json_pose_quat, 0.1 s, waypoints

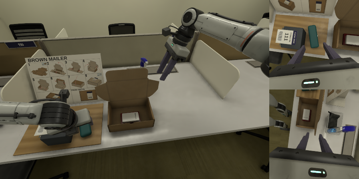R 615 -206 996, 0 31 -95, 100 0 0, 45. L 455 196 867, 39 11 -91, 26 -97 0, 83. Base. Camera 151 -11 1367, 71 -9 -70, -13 -99 0
{"right": {"position": [0.615, -0.206, 0.996], "rotation": [0.109, -0.697, -0.700, -0.111], "gripper": 0.045}, "left": {"position": [0.455, 0.196, 0.867], "rotation": [0.027, -0.969, -0.129, -0.207], "gripper": 0.083}, "base": [0.000, 0.000, 0.000]}

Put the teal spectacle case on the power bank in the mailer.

{"right": {"position": [0.615, -0.206, 0.995], "rotation": [0.111, -0.699, -0.697, -0.113]}, "left": {"position": [0.455, 0.195, 0.868], "rotation": [0.029, -0.970, -0.129, -0.206]}}
